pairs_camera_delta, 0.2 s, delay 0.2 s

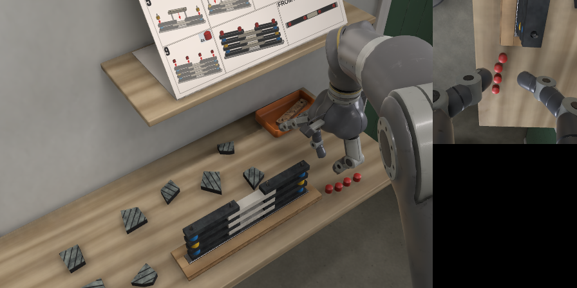R 249 29 951, 5 69 72, -55 -59 59, 29, tips 0 -27 176, 30 125 157, 0 25 178, -30 124 157. Base. Camera 847, -6 -70 -72

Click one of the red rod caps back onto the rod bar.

position x=+20 y=+45 z=+58 rotation rx=+0.4 ry=+0.1 rz=-0.1 grip=-1 thumb thumb_x=+0 thumb_y=+0 thumb_z=+0 index index_x=+0 index_y=+0 index_z=+0 middle middle_x=+0 middle_y=+0 middle_z=+0 ring ring_x=+0 ring_y=-1 ring_z=+0 | base forward=+0 left=+0 turn_left=+0.0
